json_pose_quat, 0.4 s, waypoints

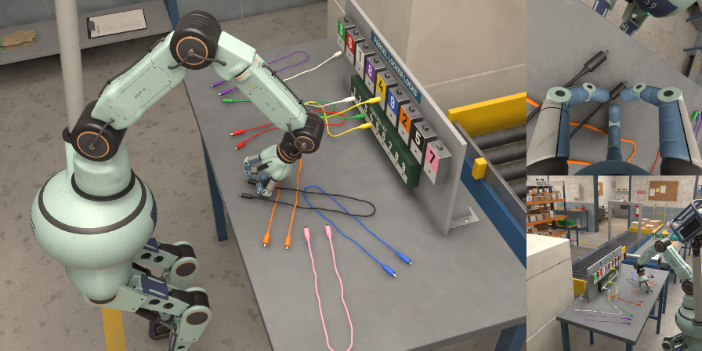R 329 -109 863, -46 34 -82, 18 94 29, 17, tips 0 -16 132, 14 9 132, -14 9 132. Base. Camera 71 -1322 2088, 16 70 -70, 96 -28 -6
{"arm": {"position": [0.329, -0.109, 0.863], "rotation": [0.253, -0.053, -0.952, -0.164], "gripper": 0.017, "thumb": [0.000, -0.016, 0.132], "index": [0.014, 0.009, 0.132], "middle": [-0.014, 0.009, 0.132]}, "base": [0.000, 0.000, 0.000]}

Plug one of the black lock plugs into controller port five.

{"arm": {"position": [0.327, -0.109, 0.857], "rotation": [0.249, -0.054, -0.954, -0.156], "thumb": [0.000, -0.017, 0.133], "index": [0.015, 0.009, 0.132], "middle": [-0.014, 0.008, 0.132]}, "base": [0.001, 0.000, 0.000]}
